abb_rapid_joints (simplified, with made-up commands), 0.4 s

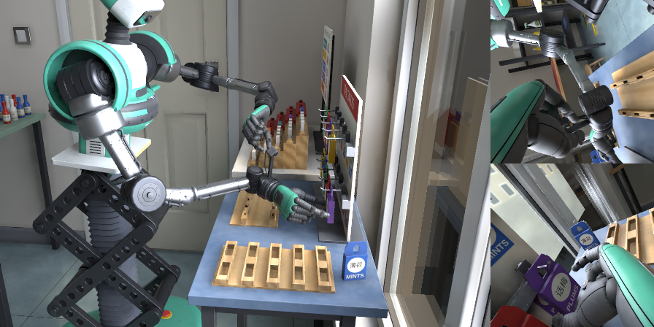R joints 25 2 -41 76 114 76 -14, 611 -108 73, 96 2 -27, 3 -100 5, 47, tips 15 4 124, 15 89 126, 6 43 73, -10 41 64, -22 40 57. L joints 61 62 -66 110 130 -57 -140, 439 78 180, 48 -66 -57, 82 58 2, 4, tips 15 -33 124, 16 -61 126, 7 -43 74, -10 -41 66, -21 -39 60. Torso joints 255. Base. Camera 528 -1213 583, -11 94 -33, 99 11 0
T_ROB_R: MoveAbsJ [25.2,1.5,-41.1,76.1,114.1,76.0,-13.5], v10, fine, tool0;
T_ROB_R: g_MoveTo 47.1;
T_ROB_R: Set_thumb [14.8,4.2,124.5];
T_ROB_R: Set_index [15.2,89.4,125.7];
T_ROB_R: Set_middle [6.2,43.3,73.0];
T_ROB_R: Set_ring [-10.0,40.9,63.9];
T_ROB_R: Set_little [-22.0,40.0,57.3];
T_ROB_L: MoveAbsJ [61.4,62.3,-65.8,109.5,130.1,-56.8,-140.5], v10, fine, tool0;
T_ROB_L: g_MoveTo 4.4;
T_ROB_L: Set_thumb [15.4,-32.7,124.3];
T_ROB_L: Set_index [15.6,-61.0,125.5];
T_ROB_L: Set_middle [6.6,-43.4,74.4];
T_ROB_L: Set_ring [-9.6,-40.6,65.7];
T_ROB_L: Set_little [-21.1,-38.8,59.5];
Set_torso [255.0];
Set_base [0.0,0.0,0.0];

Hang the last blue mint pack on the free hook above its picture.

T_ROB_R: MoveAbsJ [18.3,21.4,-45.8,95.5,114.0,65.2,-18.0], v200, fine, tool0;
T_ROB_R: g_MoveTo 47.5;
T_ROB_R: Set_thumb [14.8,4.4,124.5];
T_ROB_R: Set_index [15.2,89.5,125.6];
T_ROB_R: Set_middle [6.3,43.2,73.8];
T_ROB_R: Set_ring [-10.0,40.7,66.5];
T_ROB_R: Set_little [-20.9,39.8,58.9];
T_ROB_L: MoveAbsJ [61.4,62.2,-65.8,109.4,130.1,-56.8,-140.5], v10, fine, tool0;
T_ROB_L: g_MoveTo 5.1;
T_ROB_L: Set_thumb [15.3,-32.6,124.4];
T_ROB_L: Set_index [15.4,-60.4,125.6];
T_ROB_L: Set_middle [6.6,-43.4,74.6];
T_ROB_L: Set_ring [-9.6,-40.7,65.1];
T_ROB_L: Set_little [-20.9,-38.8,59.5];
